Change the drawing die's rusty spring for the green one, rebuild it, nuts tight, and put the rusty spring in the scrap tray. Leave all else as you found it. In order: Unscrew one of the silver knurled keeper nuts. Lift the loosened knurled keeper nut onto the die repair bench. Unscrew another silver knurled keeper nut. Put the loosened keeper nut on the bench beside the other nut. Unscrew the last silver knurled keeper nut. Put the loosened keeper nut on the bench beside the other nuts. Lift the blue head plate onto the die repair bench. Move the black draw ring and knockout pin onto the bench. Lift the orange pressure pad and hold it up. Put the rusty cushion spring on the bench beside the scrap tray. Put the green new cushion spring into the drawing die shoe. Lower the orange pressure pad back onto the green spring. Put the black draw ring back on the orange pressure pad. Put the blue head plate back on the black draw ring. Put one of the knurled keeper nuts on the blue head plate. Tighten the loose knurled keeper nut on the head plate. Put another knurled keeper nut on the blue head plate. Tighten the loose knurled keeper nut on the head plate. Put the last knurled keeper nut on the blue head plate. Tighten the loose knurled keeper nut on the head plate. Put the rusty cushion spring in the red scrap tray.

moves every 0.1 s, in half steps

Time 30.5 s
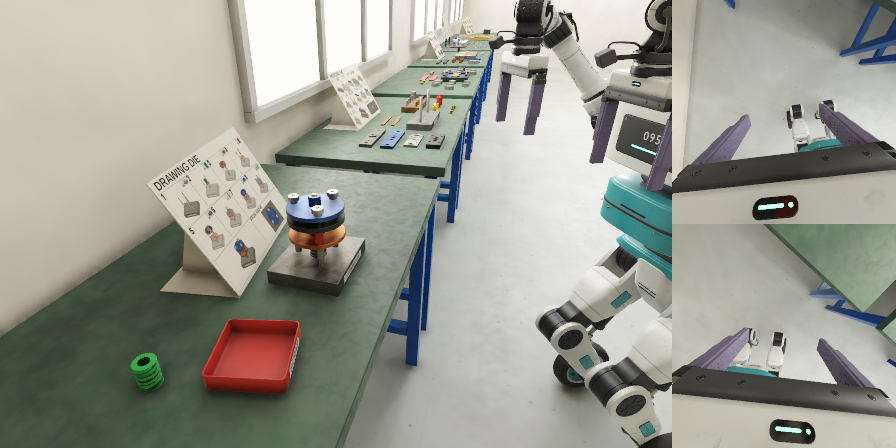C528 R610571512500600500486500599128e652518573 L628572429500600500485500599128e688520386

hold
R500496500 L500496500
R500484500e500484500 L500484500e500484500
R500470500e500468500 L500470500e500468500
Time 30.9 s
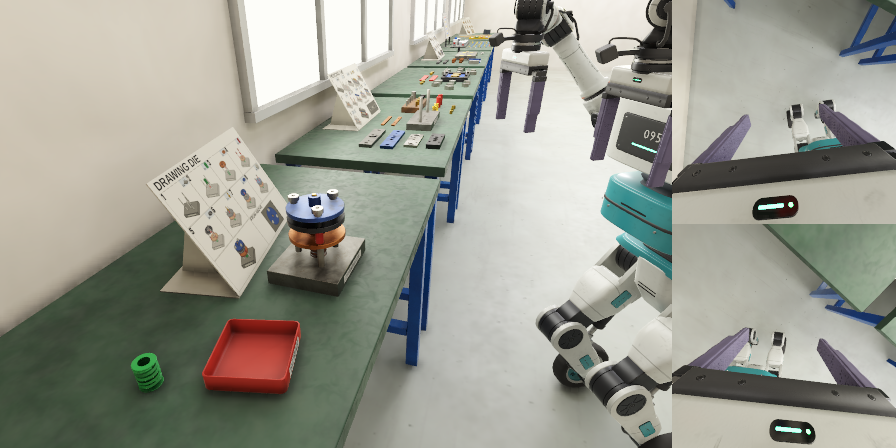C528 R610569512500600500486500599128e652517573 L628570429500600500485500599128e688519386

R500458500e500458500 L500458500e500458500
R500450500e500456497 L500450500e500456503
R500450500e500456497 L500450500e500456503
R500454500e500458500 L500454500e499458501
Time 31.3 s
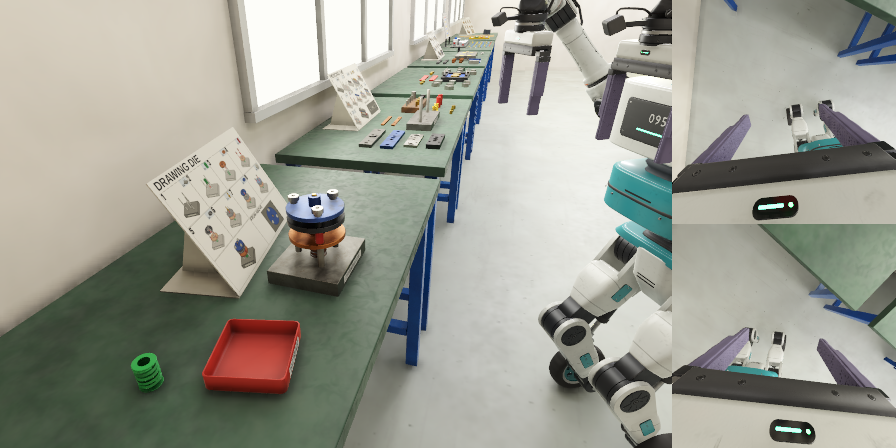C528 R610558512500600500486500599128e652508572 L628558429500600500485500599128e688509386

R500458500e500458500 L500458500e500460500
R500462500e500460500 L500462500e500460500
R500462500e500460500 L500462500e500460500
R500460500e500460500 L500460500e500460500
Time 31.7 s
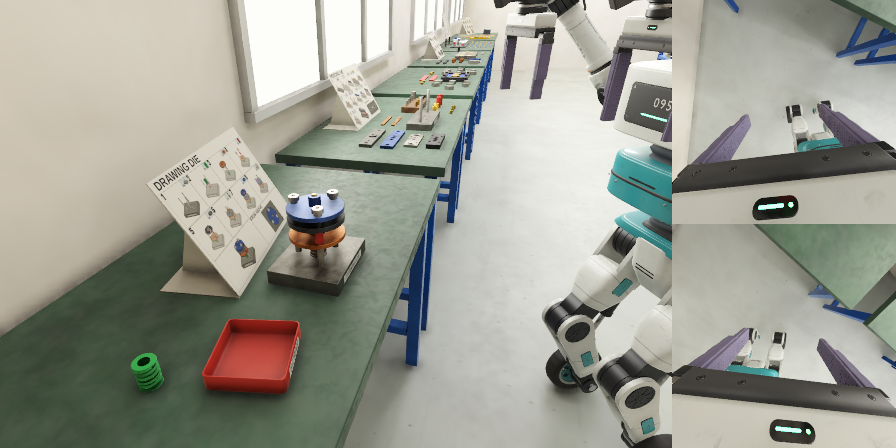C528 R610550512500600500486500599128e652498572 L628551429500600500485500599128e688500387

R500460500e500460500 L500460500e500460500
R500462500e499460501 L500462500e500460500
R500468500e498460504 L500468500e500462497
R500482500e498470504 L500482500e502472496
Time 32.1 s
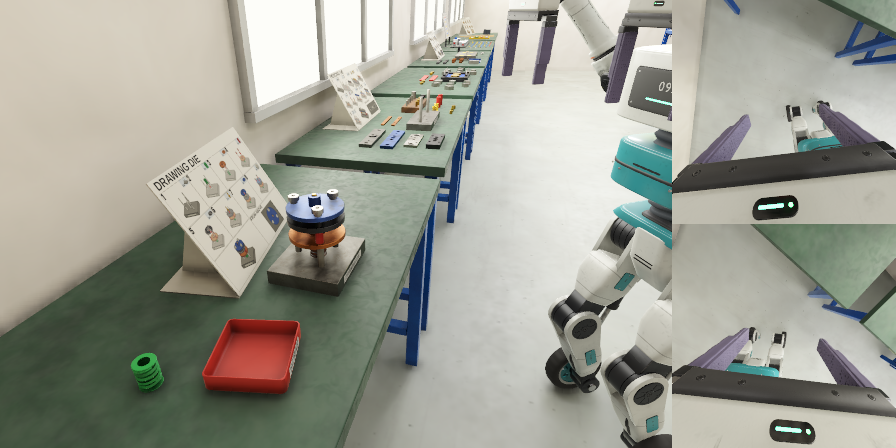C528 R610541512500600500486500599128e652490572 L628542429500600500486500599128e688491386

hold
L500500500
hold
hold
R500498500
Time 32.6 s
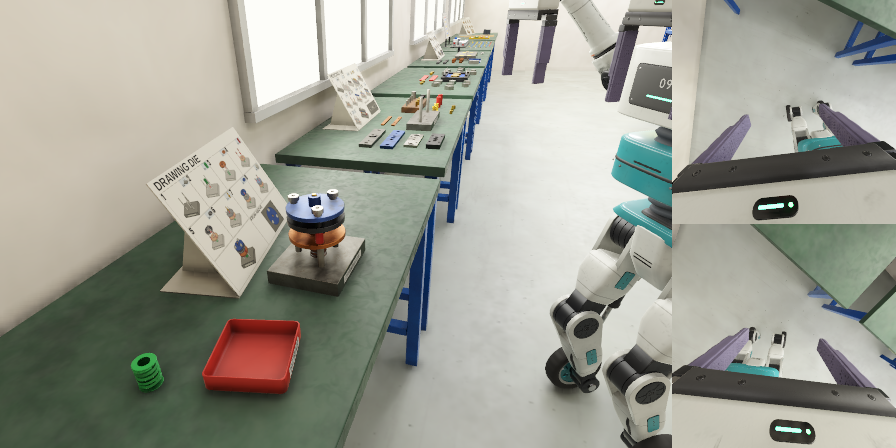C528 R610541512500600500486500599128e652488573 L628542429500600500485500599128e688490386

L500498500500500503500
L497498500498500507500e503504492
L496496498498500513500e506510483
L493496498498500521500e512516475
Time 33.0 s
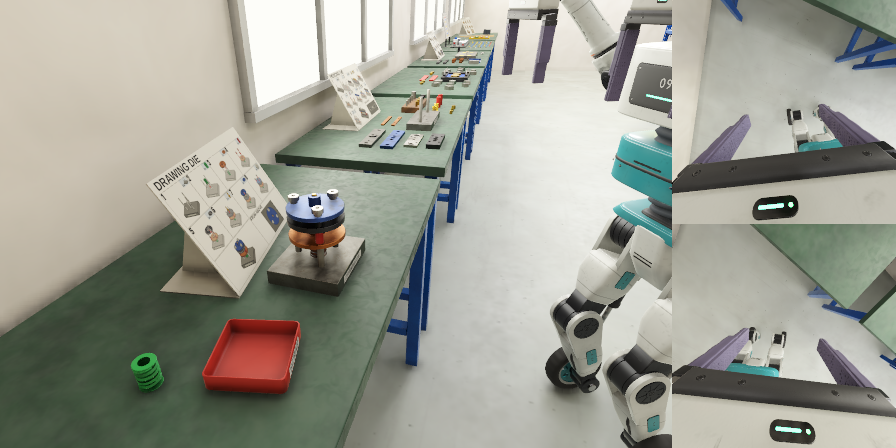C528 R610541513500600500486500599128e652488573 L628542429496600499485500599128e689491384

L493494498496500528500e518518469
L492492500496500531500
L492492500496500531500e525514474
L492494500496500531500e519522474
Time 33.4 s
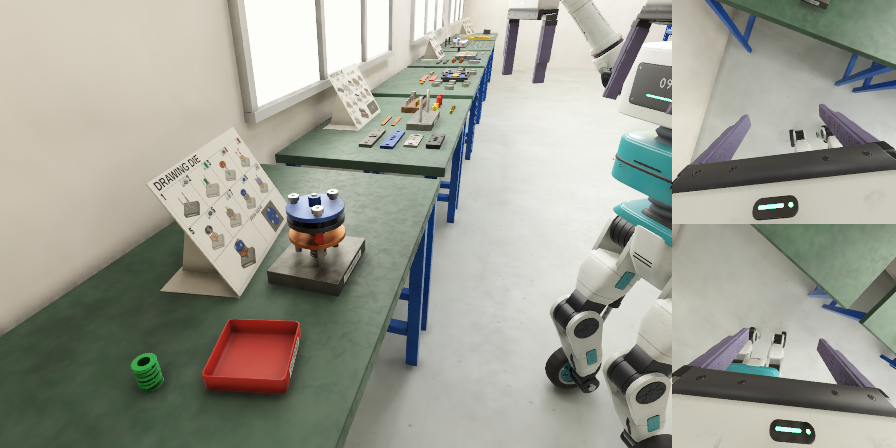C528 R610541512500600500486500599128e652488573 L626540428472596496485500599128e694494378

L490494498496500531500e514524474
L492492497496500528500e509524475
L494492500496500523500e503522480
L497494500498500516500e500516486
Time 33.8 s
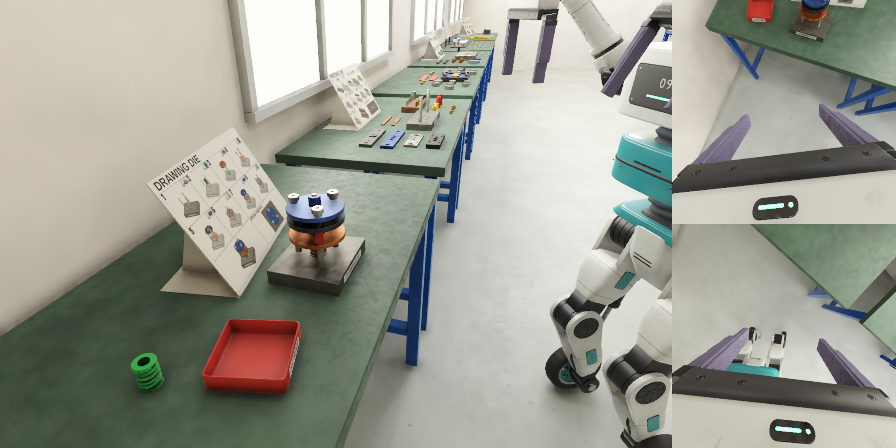C528 R610541512500600500486500599128e652488573 L624538428453588493485500599128e696499373

L497496500498500510500
hold
hold
hold
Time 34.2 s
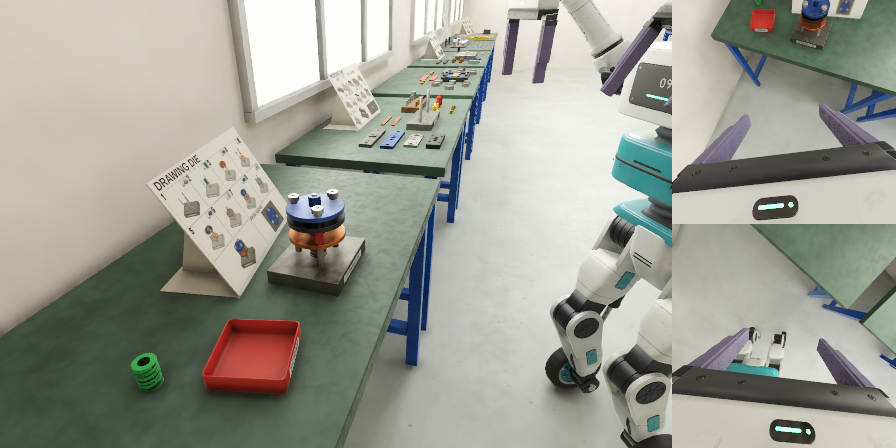C528 R610541513500600500486500599128e652488573 L624538428449586492485500599128e696500372

B501500502
B505500508
B511500518
B518500528
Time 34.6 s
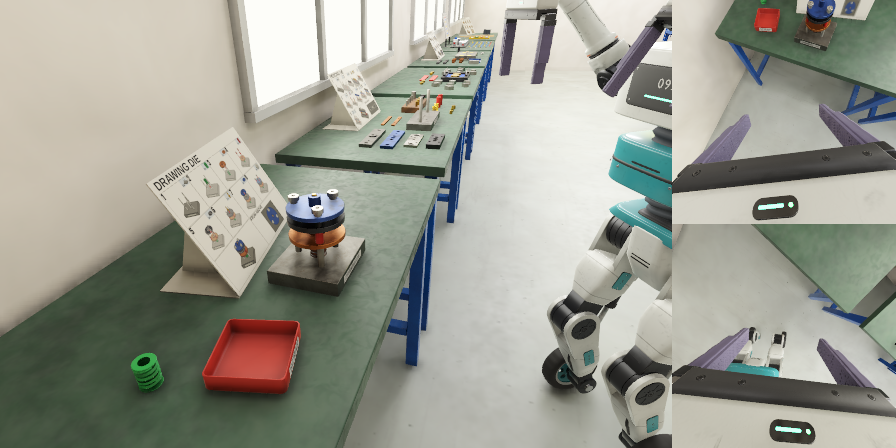C528 R607541510500600500483500599128e648488571 L624538426449586491483500598128e697500371

R497500497 L497502497 B523501538
B528502547
R500500497 B533502555
L500500497 B538502561
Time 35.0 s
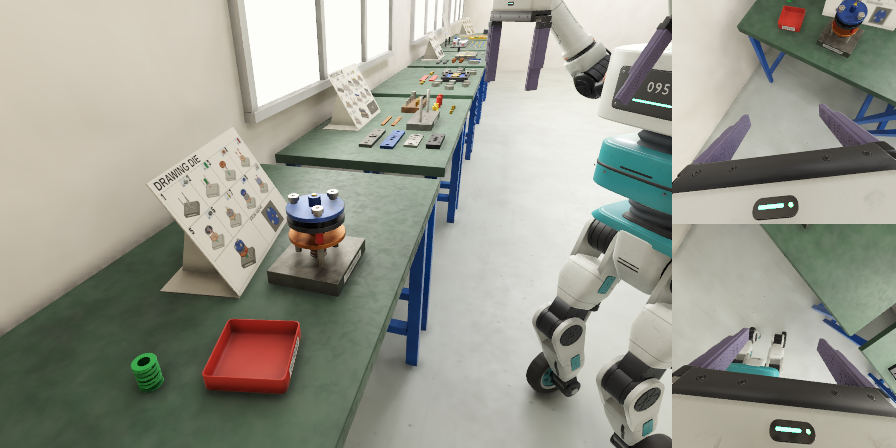C528 R592541488500600500467500595128e626488557 L622538408451586483467500594128e703500367

B541502567
B544503572
R500500497 L501500499 B546503576
B548503578
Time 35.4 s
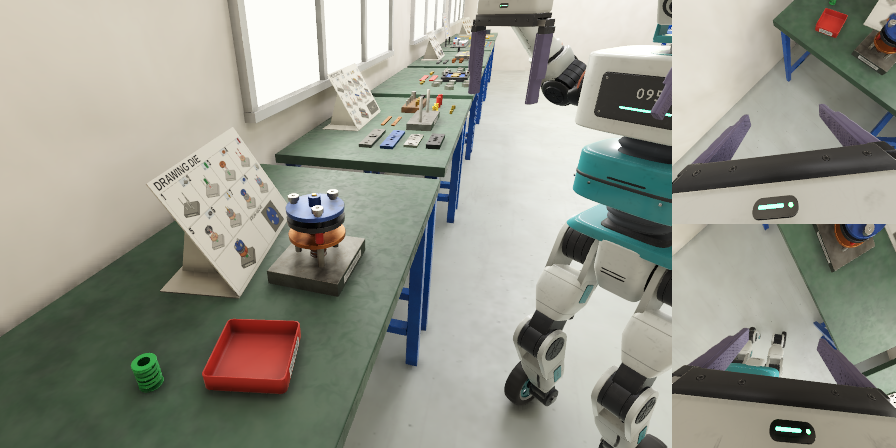C528 R577541455500600500447500585128e595488531 L624538383456586472447500585128e712500361

B548504579
B548504579
B547503578
B545503575
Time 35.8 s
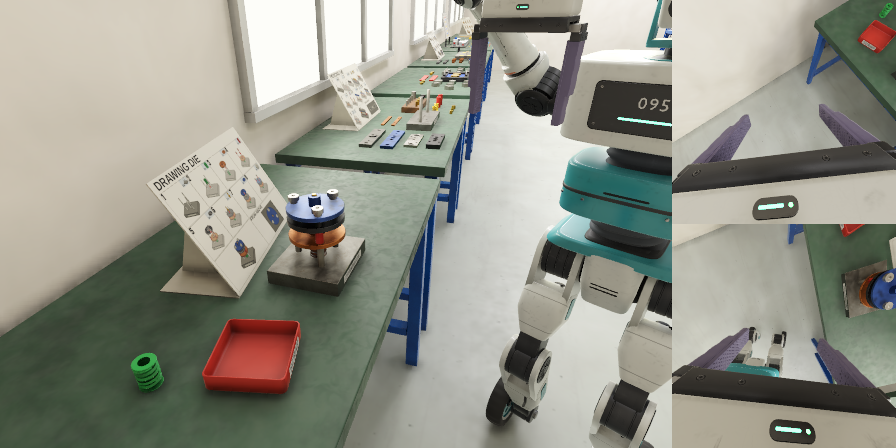C528 R570541416500600500428500570128e569488494 L633538358464586463428500569128e723500358

B542503570
B539503565
B536502558
B531501551
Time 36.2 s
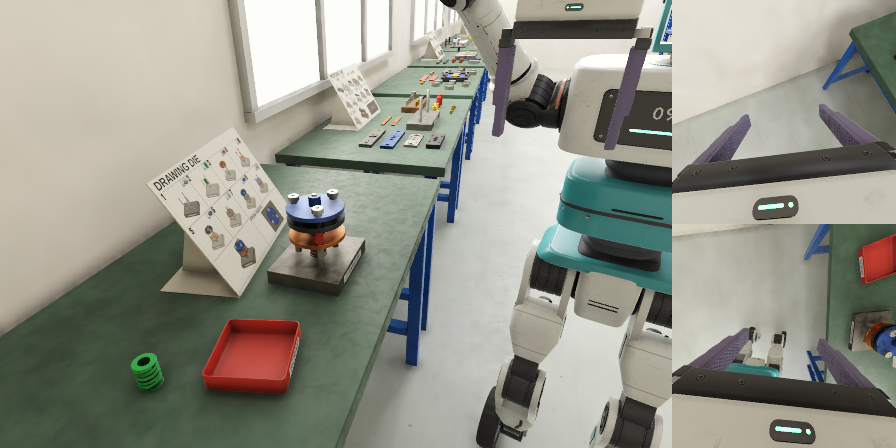C528 R571541385500600500416500555128e555488460 L644538340472586457416500554128e733500358

R500500503 B526501543
B520501534
B515500524
L499500501 B509500514
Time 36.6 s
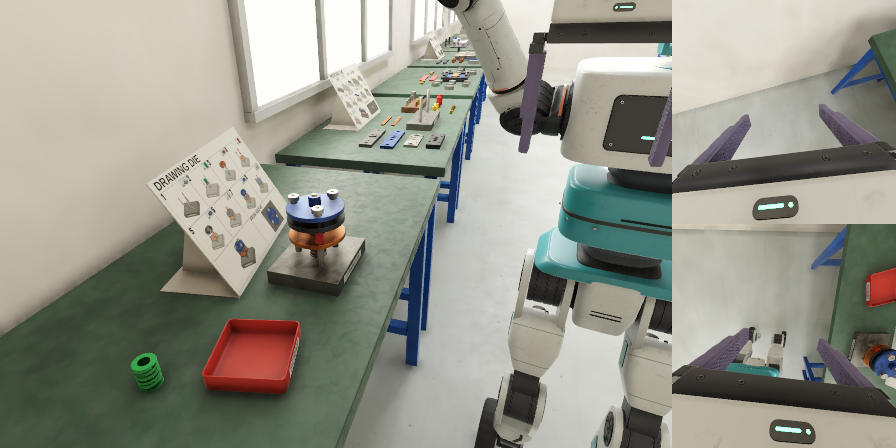C528 R574541370500600500412500547128e550488441 L650538332476586454411500546128e738500358

R497500503
B502500495
B505500487
B509500480
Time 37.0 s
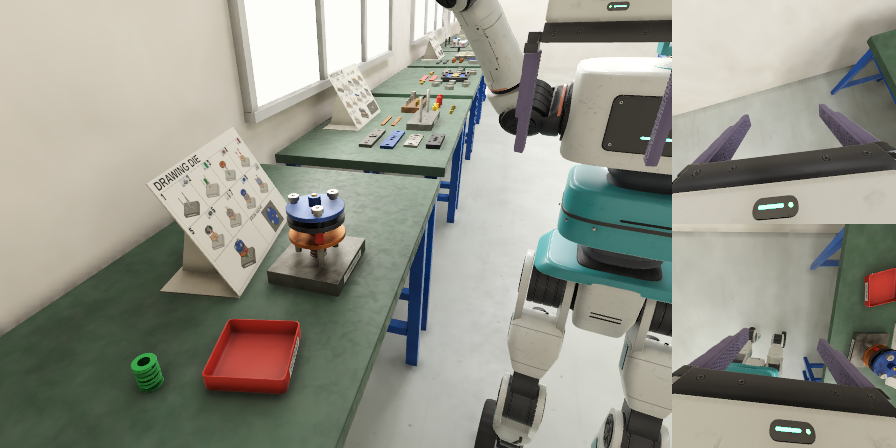C528 R571541371500600500413500549128e549488441 L647538331475586455412500548128e736500356

B512499473
R499500501 L497500500 B516499466
B519499459
B521499453
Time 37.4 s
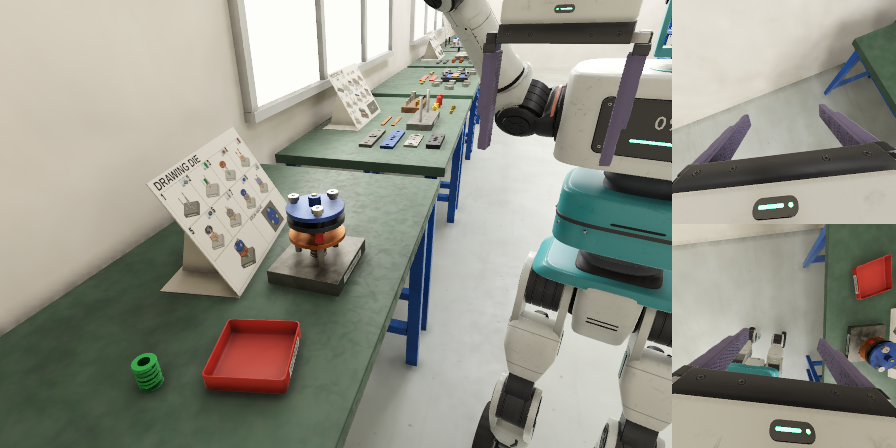C528 R559541375500600500419500558128e545488446 L630538327470586458418500558128e723500342

B524499447
B526499441
L497500500 B528499435
L497500500500502500500 B530498431
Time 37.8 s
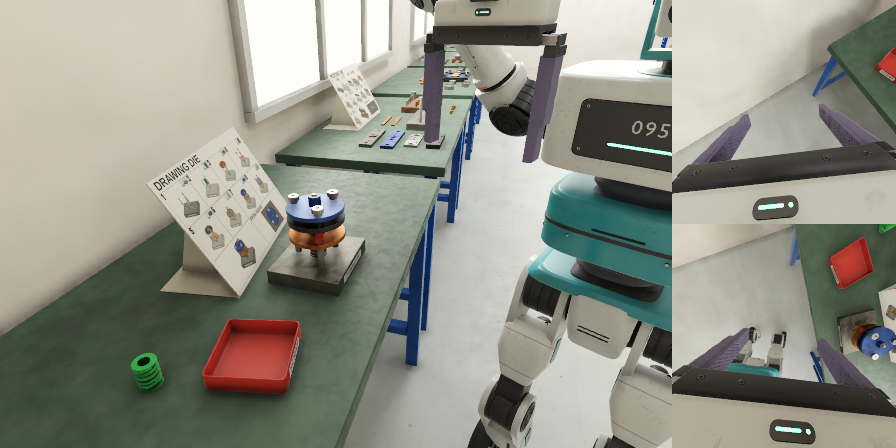C528 R541541383500600500431500572128e541488456 L602538323463586464431500572128e697500322

R499500501 B532498427
B534497424
B535497422
B536497420
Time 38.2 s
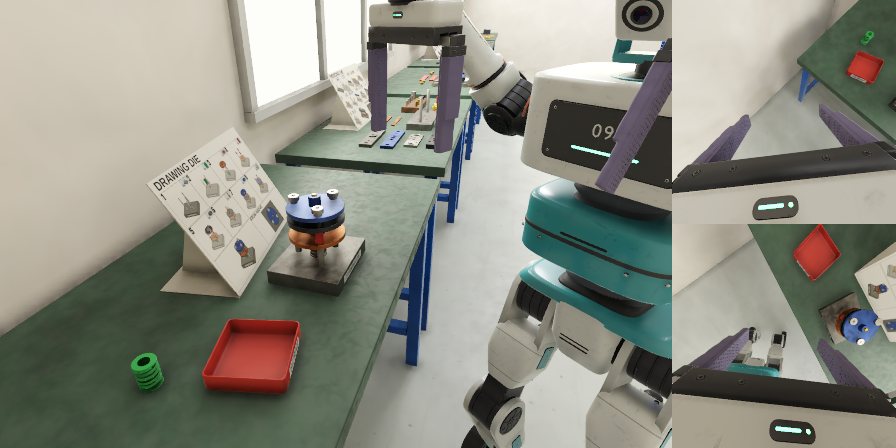C528 R523541397500600500447500585128e538488469 L570538325456586473447500585128e659500303

B536498418
B537498417
B537497417
L499500501 B536497418
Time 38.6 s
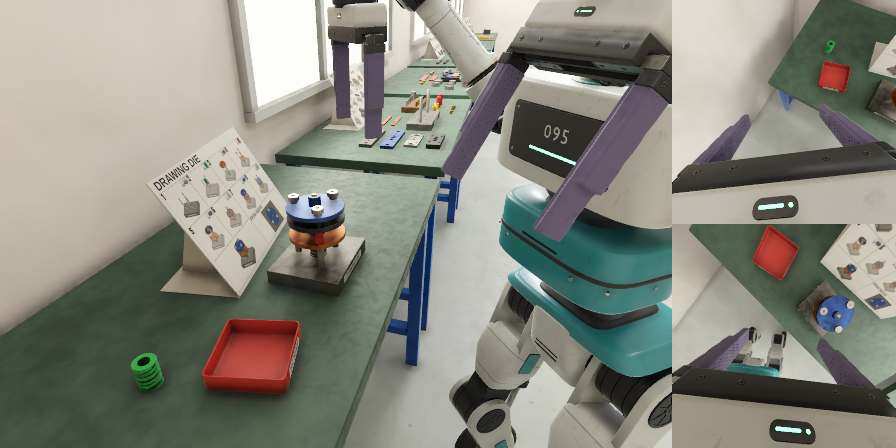C528 R504541420500600500473500596128e538488484 L528538338451586486473500596128e614500292

B535497420
B534497422
B533498425
B532498428
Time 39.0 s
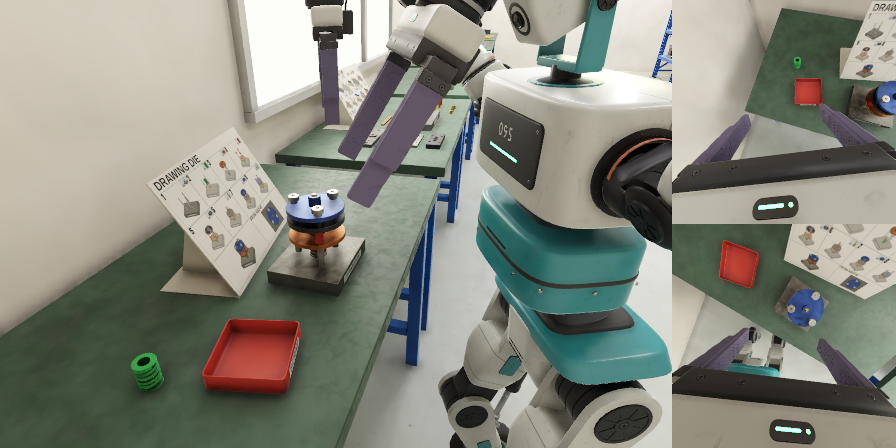C528 R494541444500600500496500600128e542488498 L498538359449586498497500600128e569500294

B530498432
B528498437
B526499442
L501500499 B523499448
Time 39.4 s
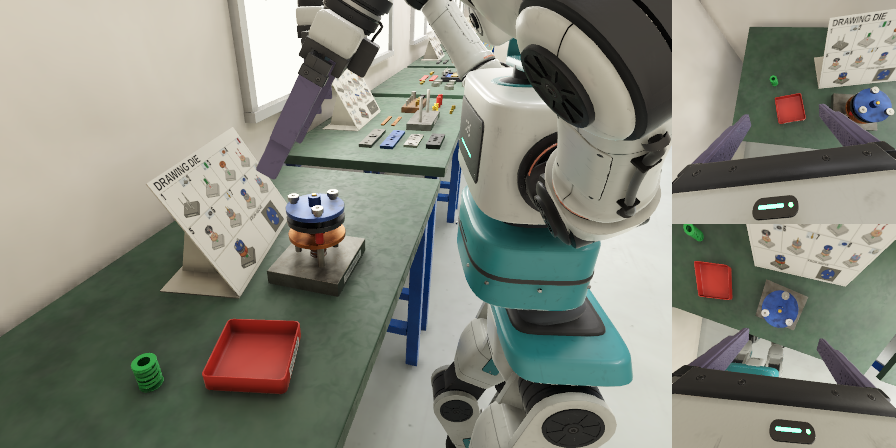C528 R489541464500600500515500599128e547488508 L478538379449586508516500599128e534500303

B520499454
B517499460
B514500467
R499500499 L501500499 B511500475
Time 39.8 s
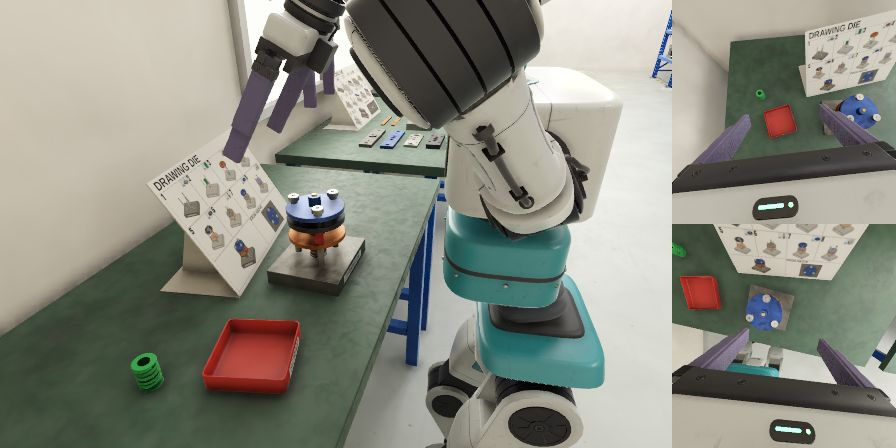C528 R489541476500600500526500597128e552488514 L469538392450586513526500597128e513500312

B508500482
R500500497 L502498496500498500500 B505500489
hold
L501500499
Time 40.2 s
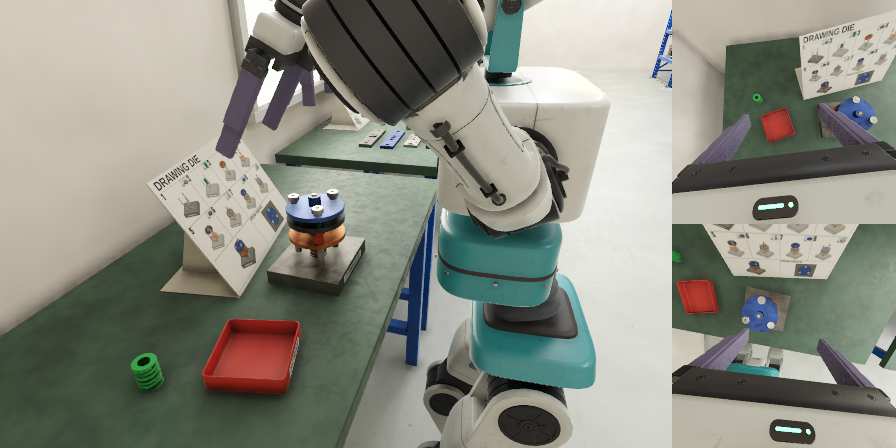C528 R489541479500600500529500596128e553488516 L466538397451586514529500596128e507500315

hold
hold
hold
R503504486500514500460 L503500494499500496500
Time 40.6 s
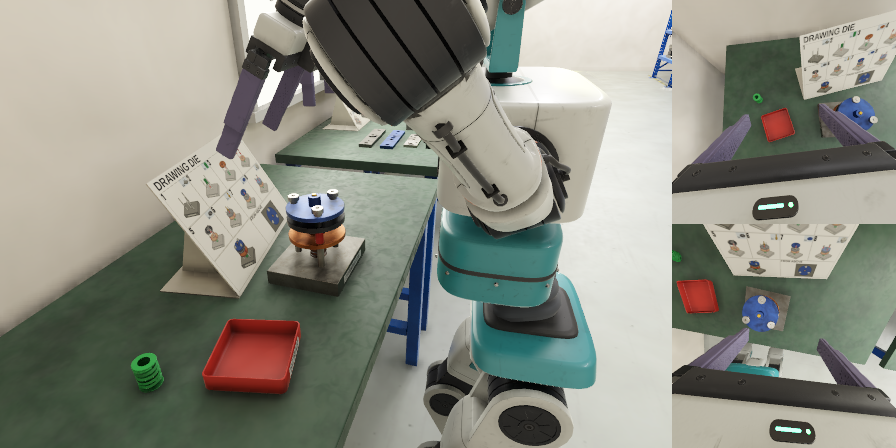C528 R489541479500600500530500595128e553488516 L466538396451586514529500596128e508500315

R509510472500534500460 L507502488496500490500
R509518469500562500460 L509502480495500483500
R508524473500586500460 L512502481494500476500
R506528480500600500460e502496493 L512504481491500470500
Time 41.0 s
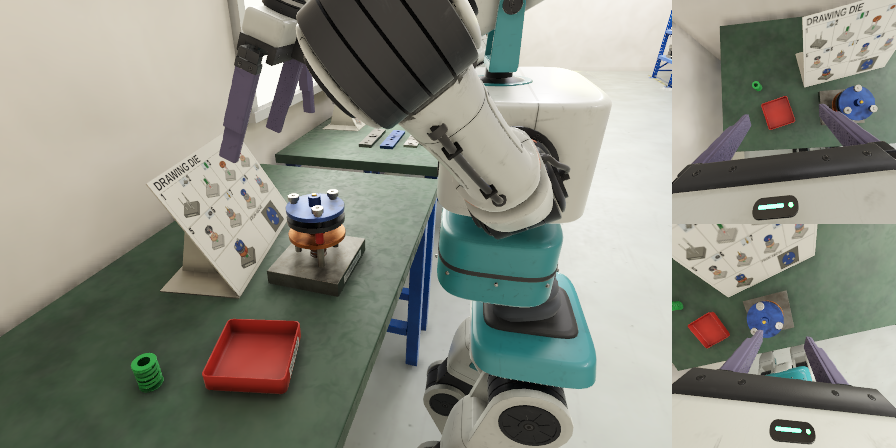C528 R491545472500600501574500567067e554485512 L468538393465593511529500596128e506501315

R506530483500606500461e497504503 L513504479490500469500
R503530486499608501500e494508508 L513504479490500469500
R503532489499608501500e494506508 L515502478491500470500
R503532492497608500500e494508508 L515502478491500473500
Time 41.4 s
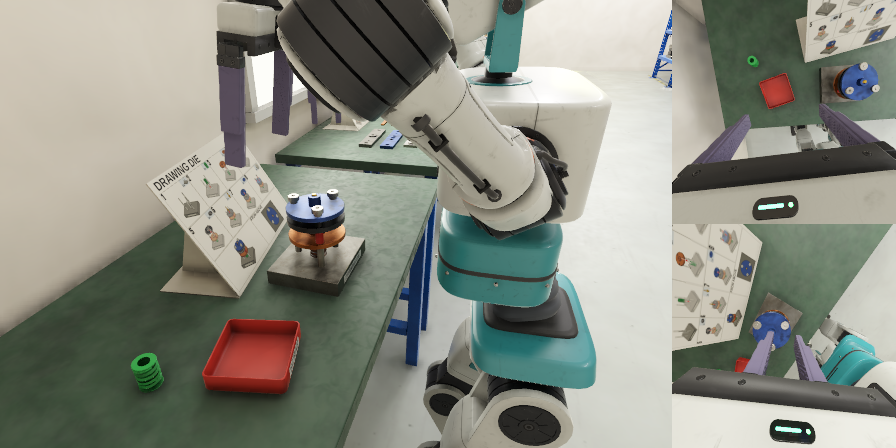C528 R492552470500600500600500492039e553486513 L471539388487599504529499596128e503500319

R503532492499608499500e496502501 L513502482491500476500
R502532493500608500500e496500498 L510500485494500481500
R502532493500608500500e494504503 L508500485496498487500
R502534493500608500500e494508505
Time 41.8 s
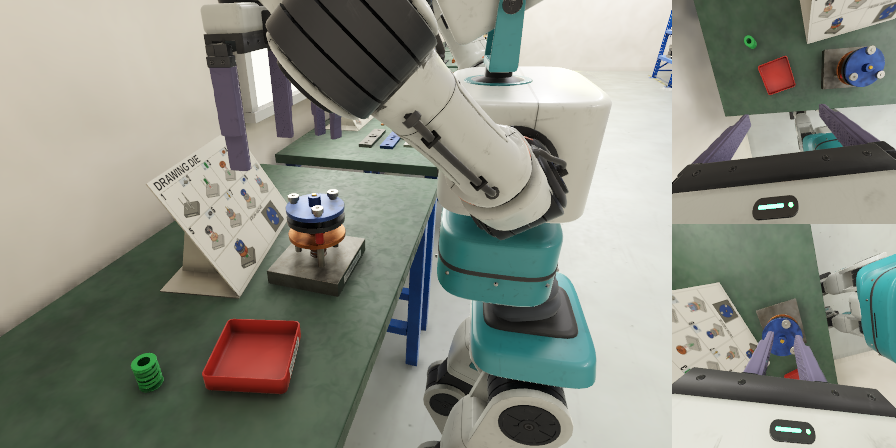C528 R492560468500600500562500422039e552487513 L473539384500600500528500596128e501500321

R502534496500608500500e494506503 L500500497499500499500
R502534496500608500500e496504501
R502534496500608500500e496502501
R500534497500608500500e494502500
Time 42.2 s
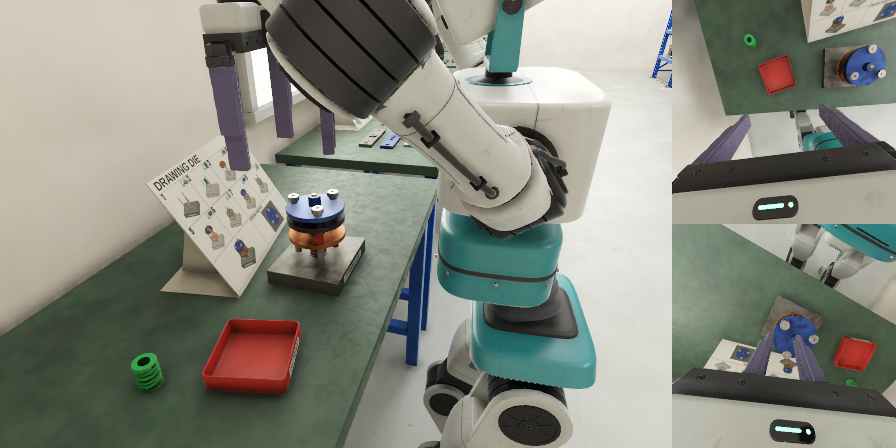C528 R493567467500600500485500401039e550488513 L473539384500600500529500596128e501501321

R500532497500608500500e494504500
R501534499500608500500e493508504
R501534499500608500500e490508504
R500534500500608500500e490506501
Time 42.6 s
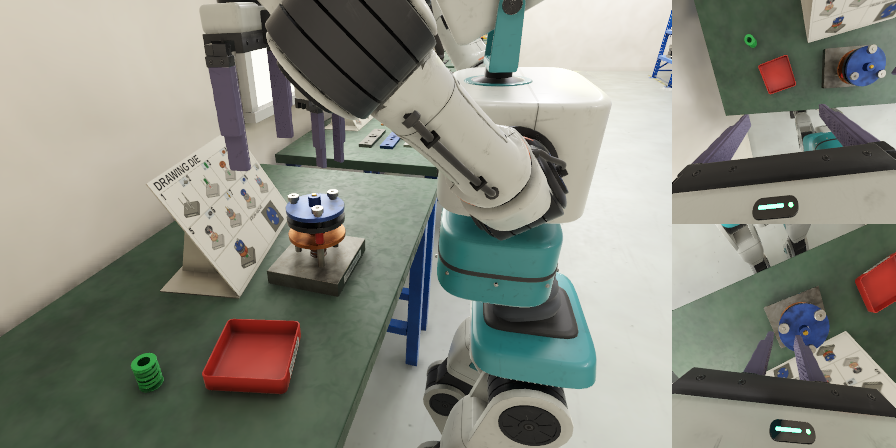C528 R493575467500600500417500444039e549489514 L473539384500600500529500596128e501501321

R499534499501604501500e489506500
R501538499500586500500e489504497
R501540499500564500500e486510502
R500530500500536500500e487514507
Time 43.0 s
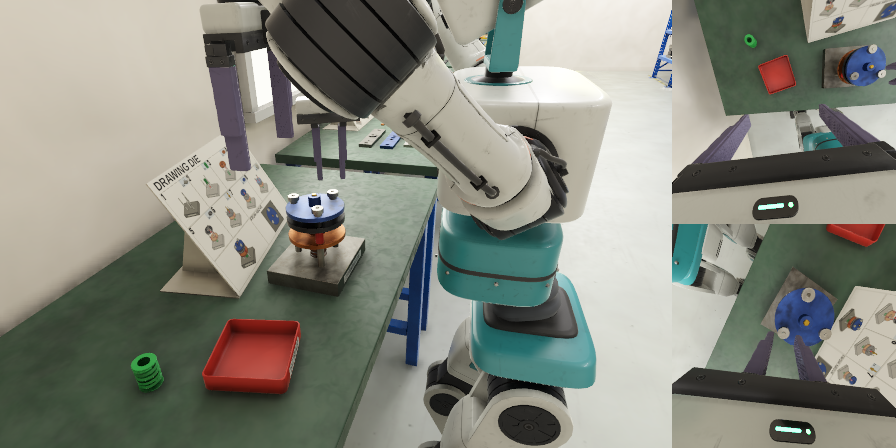C528 R493583466500600500400500498039e546491514 L473539384500600500529500596128e501500321

R500518500
R500508500
hold
hold
hold
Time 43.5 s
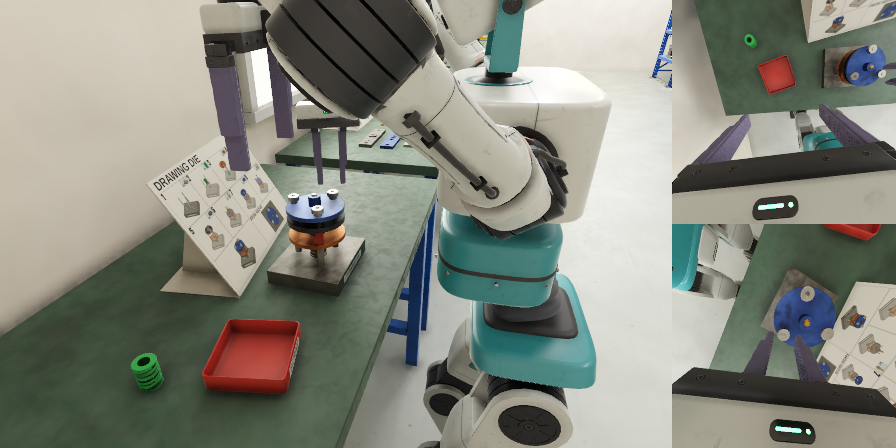C528 R493585467500600500400500500039e545492514 L473539384500600500529500596128e501501321

R500512500
R500524500
R501532501
R501534501
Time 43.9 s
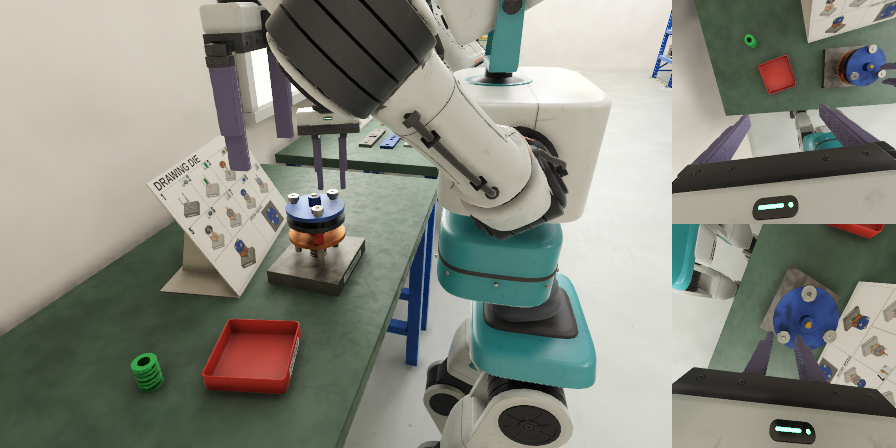C528 R493589467500600500400500500039e543493514 L473539384500600500529500596128e501501321

R500528500
R500520500500502500462
R500510500
R500504500500498500500
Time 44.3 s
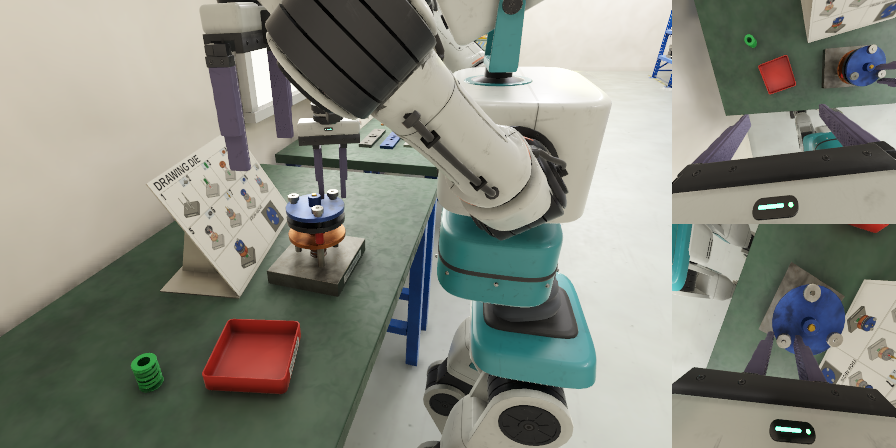C528 R493594467500600500400500501038e542494514 L473539384500600500529500596128e501501321

R500500500
hold
hold
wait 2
R500500500500452500500
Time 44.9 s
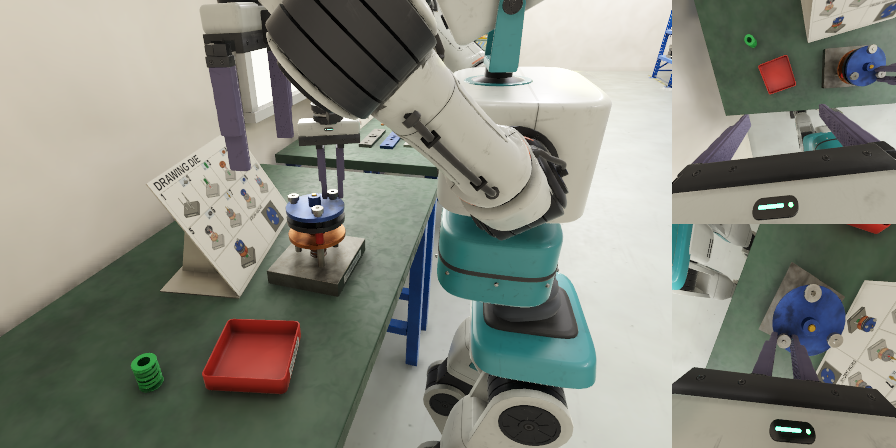C528 R493594467500600500400500495025e542494514 L473539384500600500529500596128e501501321

R500500500500402500500
R500500500500384500500
R500500500500384500500
R500500500500384500500e492530524
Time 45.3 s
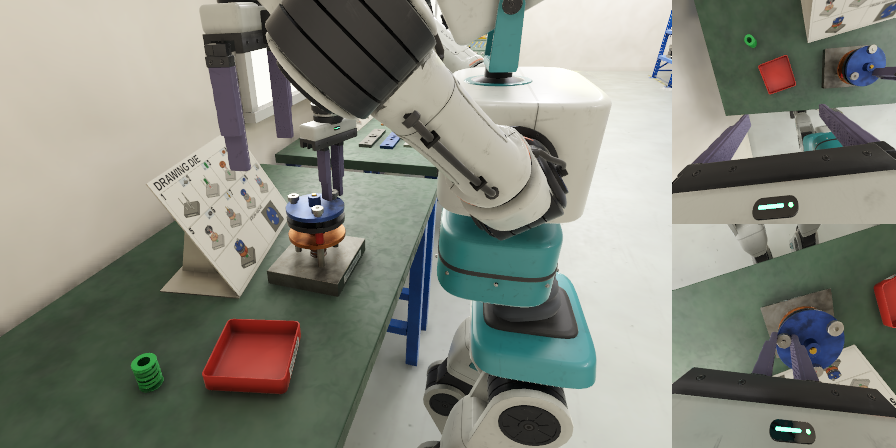C528 R493594467500600500431500428025e539502520 L473539384500600500529500596128e501501321

R500500500500384500500
R500500500500384500500
R500500500500384500500e494528517
R500500500499384499500
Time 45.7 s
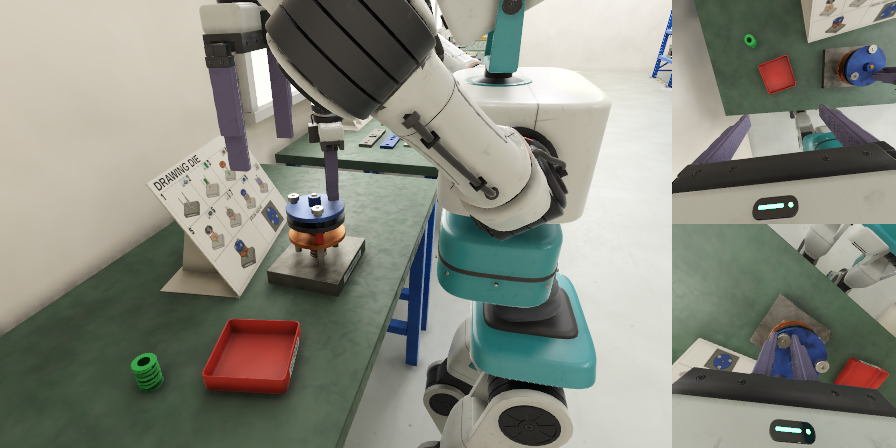C528 R493594466500600500522500403025e537508524 L473539384500600500529500596128e501501321

R500500500499384499500
R501500501500384500500e494522511
R501500501500384500500
R501500501500384500500
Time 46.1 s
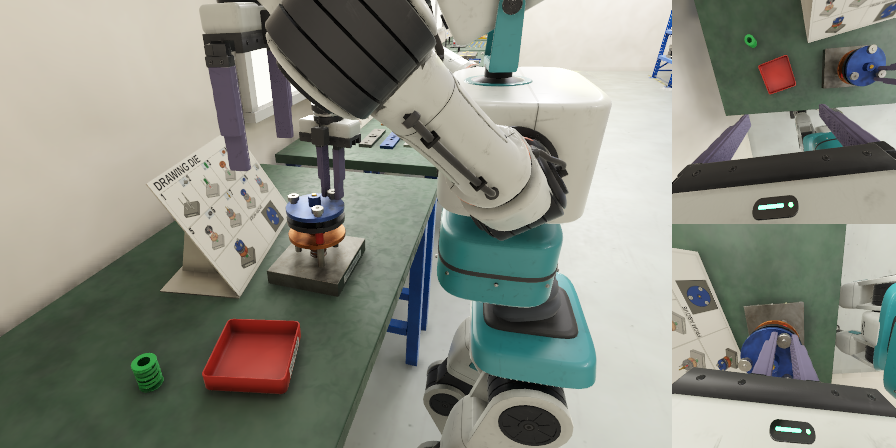C528 R493594466500600500589500455025e536514527 L473539384500600500529500596128e501501321

R500500503500384500500e495524510
R500500503500384500500
R499500501500384500500
R499500501500384500500e494518505
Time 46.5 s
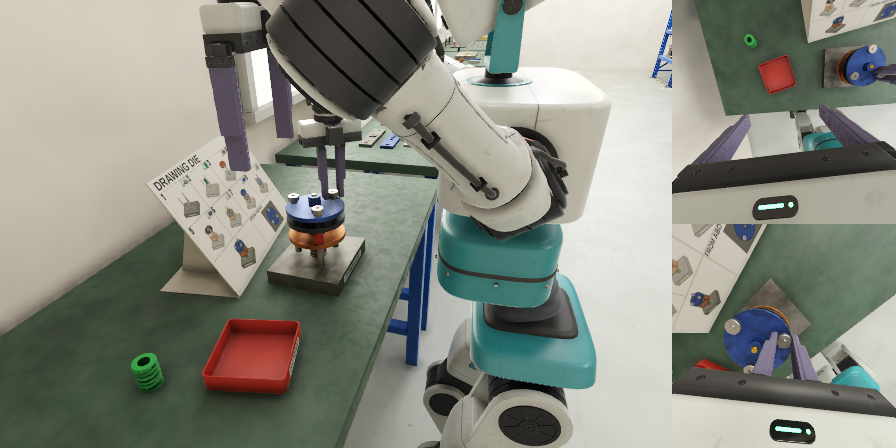C528 R493593466500600500591500541025e534520529 L473539384500600500529500596128e501501321

R499500501500384500500
R499500501500384500500
R499500501500384500500e496518504
R499500501500384500500
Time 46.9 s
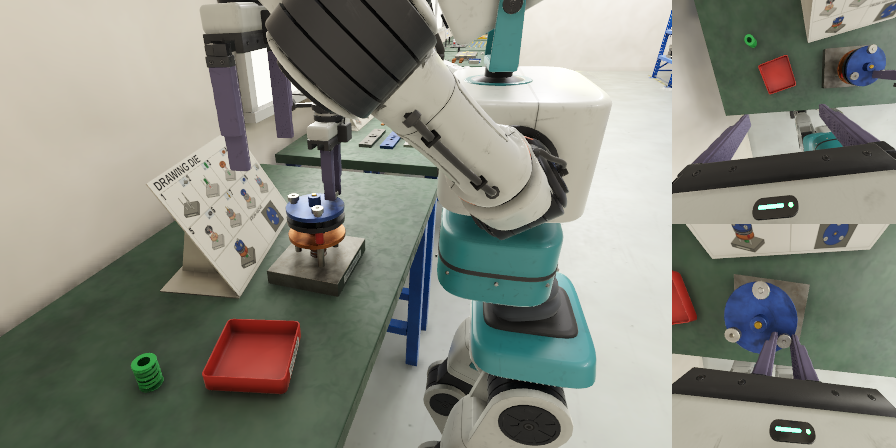C528 R493593466500600500527500596025e533524530 L473539384500600500529500596128e501500321

R499500501500384500500
R499500501500384500500e496516501
R499500501500392500510
R499500501500434500509
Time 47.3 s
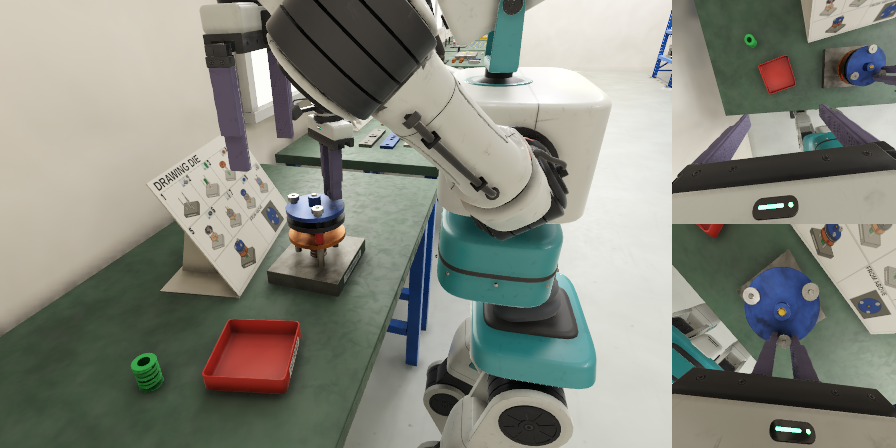C528 R493593467500600500454500589025e532528531 L473539384500600500529500596128e501501321

R499500501500478500500
R499500501500496500500
hold
hold
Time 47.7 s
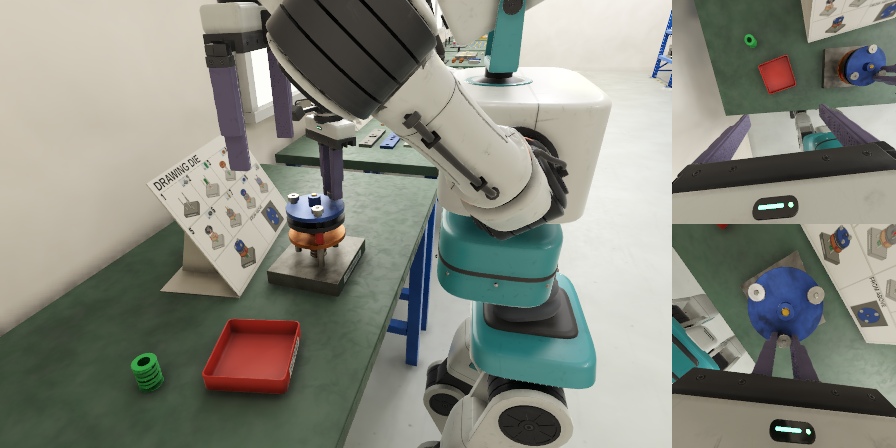C528 R493593467500600500445500583025e532528531 L473539384500600500529500596128e501501321

hold
hold
R500500497500510500500
R500500497500550500500
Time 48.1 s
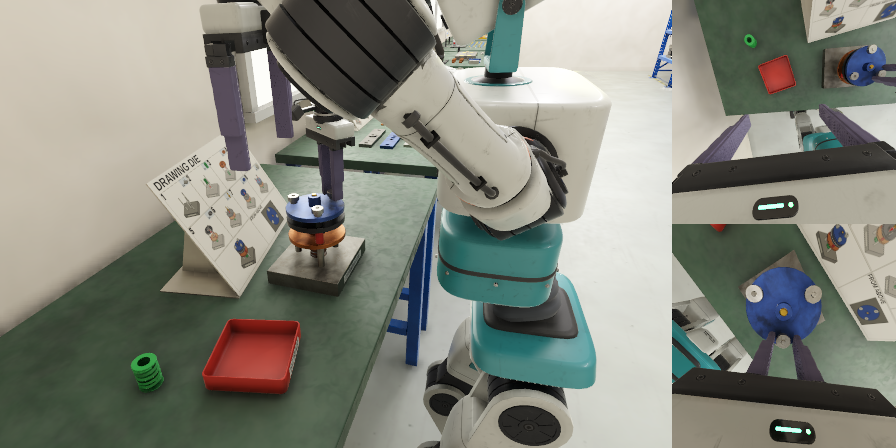C528 R493593467500600500452500588034e532528531 L473539384500600500529500596128e501501321

R501500499500592500500e506484500
R500500500500612500500
R500500500500616500500e506478497
R500500500500616500500
